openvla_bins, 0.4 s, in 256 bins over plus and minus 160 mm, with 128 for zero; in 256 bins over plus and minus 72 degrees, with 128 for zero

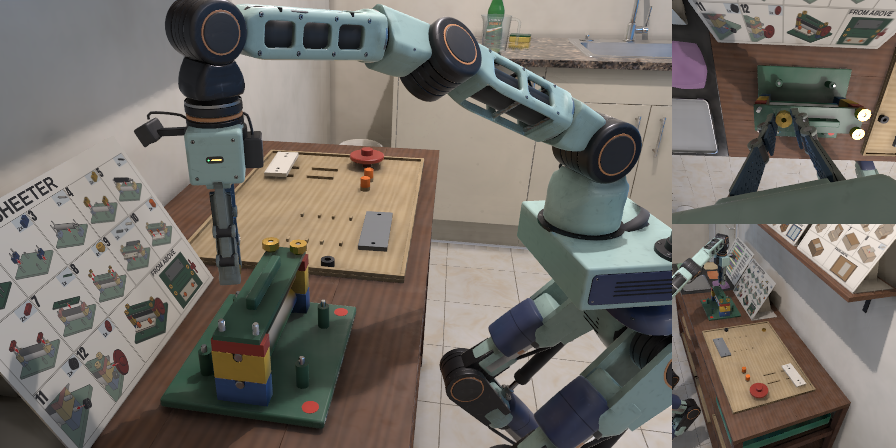R -134 47 731, 1 90 44, -11 -43 89, 26. Base. Camera 548, -1 -90 -44

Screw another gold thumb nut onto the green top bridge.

128 128 128 128 128 128 23 138 159 128
